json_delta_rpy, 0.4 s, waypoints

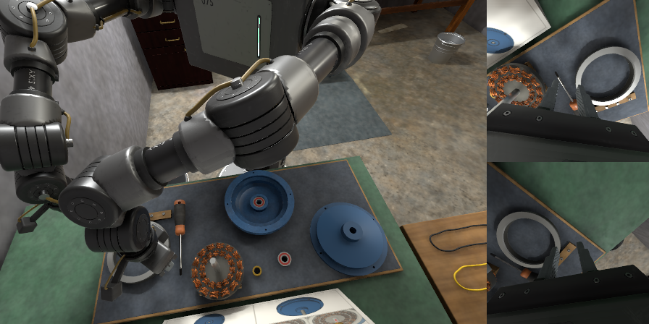R 638 -105 99, -1 0 -100, 0 -100 0, 34. L 635 95 97, -1 0 -100, -3 -100 0, 34. Base. Camera 649 346 672, -49 -32 -81, -50 86 -4

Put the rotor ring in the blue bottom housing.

{"right": {"position": {"x": 5.4, "y": 26.6, "z": -46.9}, "rotation": {"roll": -0.3, "pitch": -0.3, "yaw": 0.2}}, "left": {"position": {"x": 6.9, "y": -25.0, "z": -44.1}, "rotation": {"roll": 0.2, "pitch": -0.3, "yaw": 2.1}}}
